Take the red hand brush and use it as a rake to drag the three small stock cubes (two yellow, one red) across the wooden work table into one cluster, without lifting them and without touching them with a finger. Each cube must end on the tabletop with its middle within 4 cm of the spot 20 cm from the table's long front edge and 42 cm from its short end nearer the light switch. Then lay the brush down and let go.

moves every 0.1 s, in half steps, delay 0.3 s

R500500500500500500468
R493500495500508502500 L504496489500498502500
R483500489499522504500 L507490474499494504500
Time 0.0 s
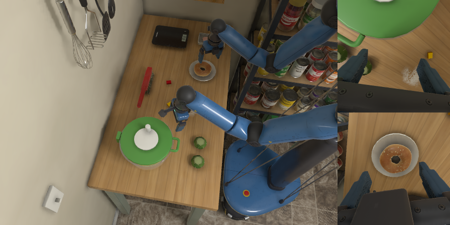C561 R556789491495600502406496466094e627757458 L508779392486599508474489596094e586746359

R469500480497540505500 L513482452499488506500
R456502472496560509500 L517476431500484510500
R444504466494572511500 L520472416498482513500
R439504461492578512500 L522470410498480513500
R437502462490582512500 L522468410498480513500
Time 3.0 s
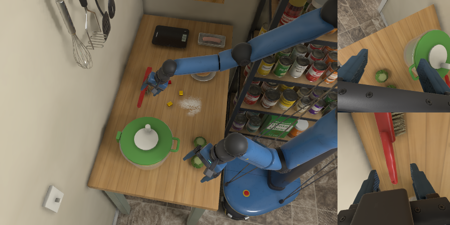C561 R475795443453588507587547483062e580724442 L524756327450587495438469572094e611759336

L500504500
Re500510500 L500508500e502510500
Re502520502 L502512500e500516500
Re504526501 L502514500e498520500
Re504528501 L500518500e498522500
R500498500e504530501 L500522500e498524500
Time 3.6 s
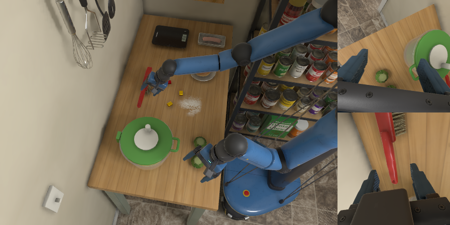C561 R474795443453588507587547484062e580725442 L524757327450587495438469572094e611760336

Re504532501 L500526500e500528500
R500498500e502536500 L500530500e500532500
Re502538500 L500534500e500536500
Re502540500 L500536502e500538500
Re500540500 L502536502e500540500
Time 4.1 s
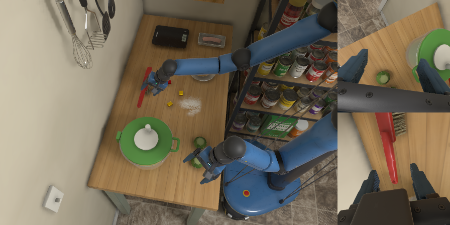C561 R474795443453588507587547484062e582735442 L524764327450587494438469572094e611768336

Re498538500 L502538500e500540500
Re498536500 L500540500e502540500
Re496534501 L500542500e502540500
Re496534501 L500544500e504540499
Re496534499 L500544500e504540499
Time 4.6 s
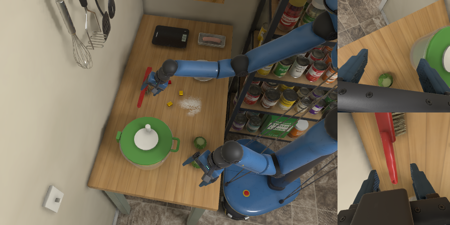C561 R475795443453588507587547484062e582744442 L524773327450587494438469572094e611777336

Re494532499 L502544500e504540499
Re494532499 L502540500e502540500
Re494530499 L500538500e500540500
Re492528500 L500536500e498538500
Re492528500 L500536500e498538500
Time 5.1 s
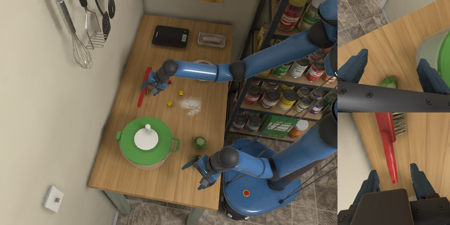C561 R474795443453588507587547484062e581754442 L524786327450587495438469572094e612788336

Re492528500 L500536500e498538500
Re492528500 L500536500e498540500
R500500500e492528500 L500534500e496540499
Re490526500 L500530500e494538499
Re490524500 L502528500e494536499
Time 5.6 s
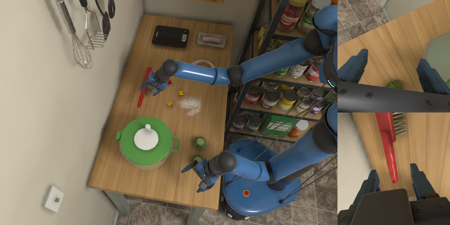C561 R474795443453588507587547484062e579764442 L524797327450587494438469572094e612801336

Re492520500 L502526500e498530498
Re494514499 L500522500e500524500
R500500500e496510501 L500518500e500518500
Re496508501 L500514500e500514500
L500510500e502510500
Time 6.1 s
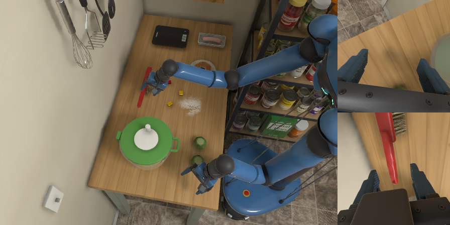C561 R474795443453588507587547484062e577770442 L524805327450587495438469572094e611810336

L502506500e502506500
hold
hold
R494516501
R482534504
